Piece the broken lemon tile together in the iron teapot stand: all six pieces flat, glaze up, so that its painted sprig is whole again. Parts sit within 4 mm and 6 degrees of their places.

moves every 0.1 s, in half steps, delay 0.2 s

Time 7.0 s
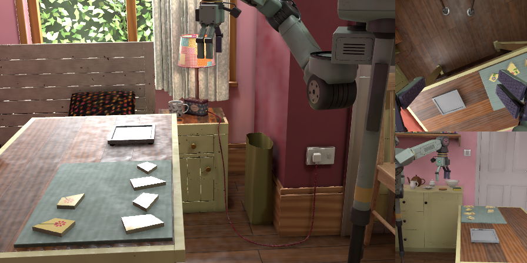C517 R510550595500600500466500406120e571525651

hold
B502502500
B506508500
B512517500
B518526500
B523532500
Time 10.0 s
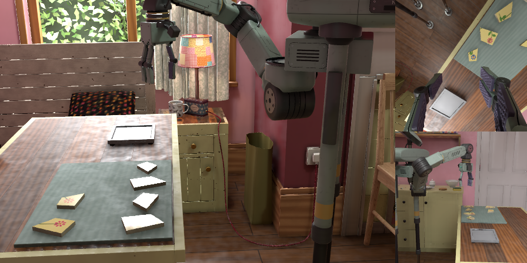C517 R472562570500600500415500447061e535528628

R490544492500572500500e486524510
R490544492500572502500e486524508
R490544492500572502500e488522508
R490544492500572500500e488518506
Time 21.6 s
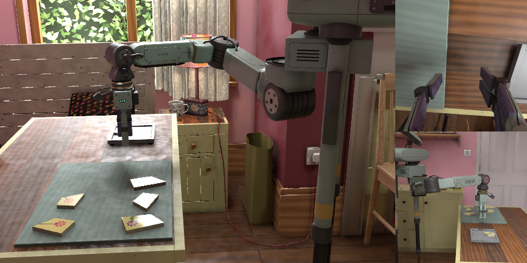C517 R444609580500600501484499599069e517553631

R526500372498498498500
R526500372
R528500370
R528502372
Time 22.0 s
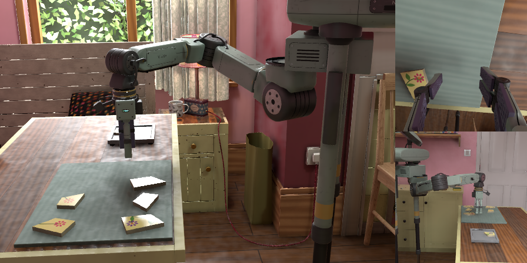C517 R450609553500600501483499598069e505549621

R526502372498498500500
R526500370e434496416
R526500374
R528502372498498500500
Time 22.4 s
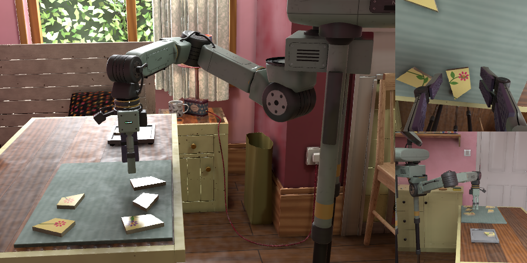C517 R456610525500600501482499598069e491547605

R528502372
R526500376
R524500384
R520506402500498502500
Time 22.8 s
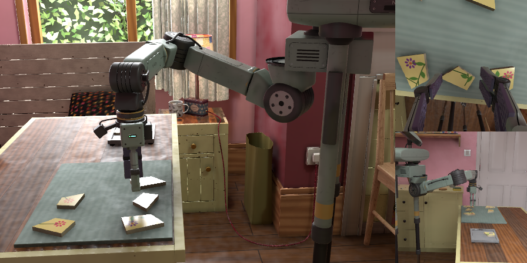C517 R462610499501600501481500598069e480545584

R516512426
R510520456
R504524474
R502520490498500500500
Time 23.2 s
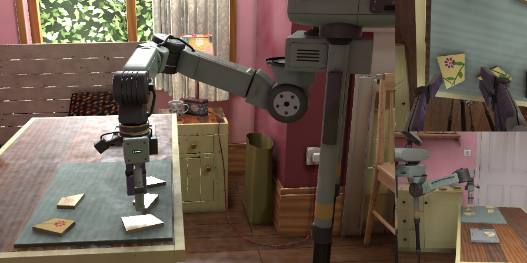C517 R466612480500600501480499598069e476546568

R500514498
hold
hold
R500500500
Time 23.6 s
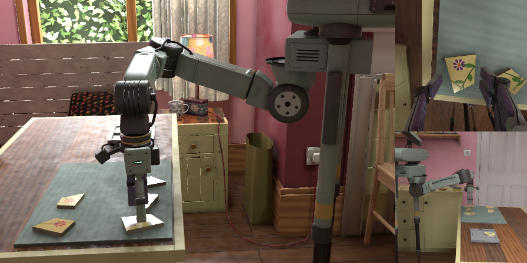C517 R466615478500600500480500598069e475547567

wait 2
R500508500
R500516500
R502520500
R500520500
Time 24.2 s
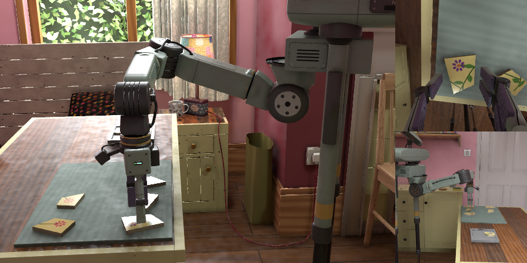C517 R466616478500600500480500598069e475548567

R500516500
R500512500
R500506500
R500504500500500500483
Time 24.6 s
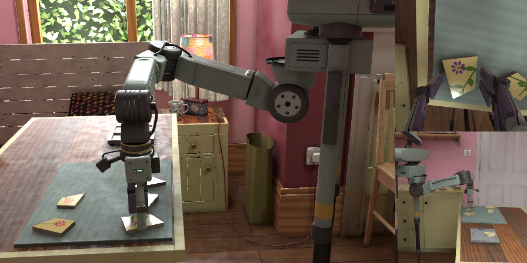C517 R466620478500600500480500598070e475550567

hold
R500500500
hold
hold
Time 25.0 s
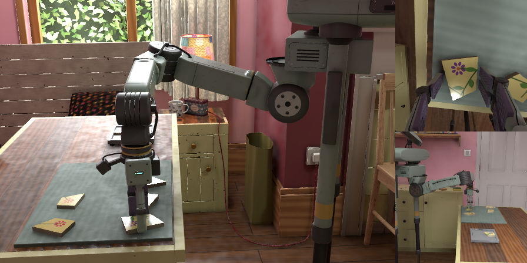C517 R466621478500600500480500598060e475550567

hold
R500498500500500500493
R500492500500500500504
R500480502
R498466506500496500500
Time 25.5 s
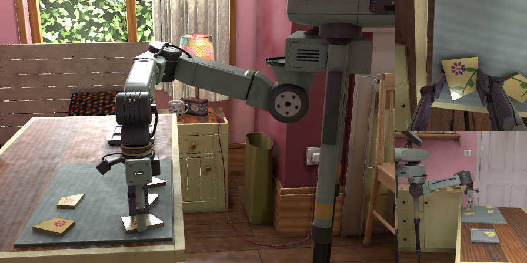C517 R466621478500600500480500598057e475550567

R498454514500492500500
R496460534500482500500
R494472560500470500500
R490488592500456498500e518514588
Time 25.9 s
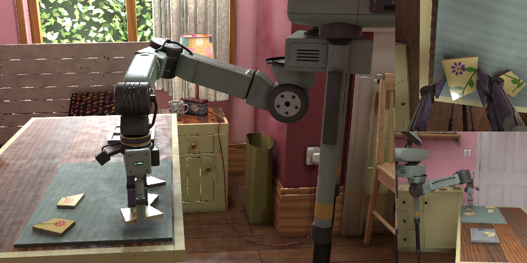C517 R466613480500600500476500597057e476546571

R488496614500444498500
R486500632500434500500
R486500636502430500500
R484500644502426500500
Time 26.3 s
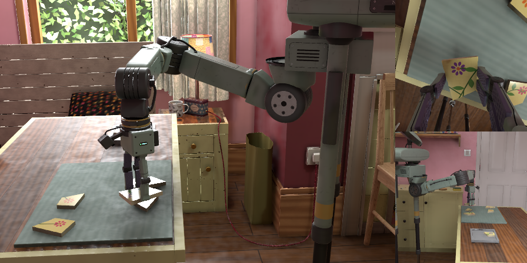C517 R464611500500600499445501583057e482550592

R484500640502428498500
R484500640502428498500
R486500640502428500500
R484500640502430500500
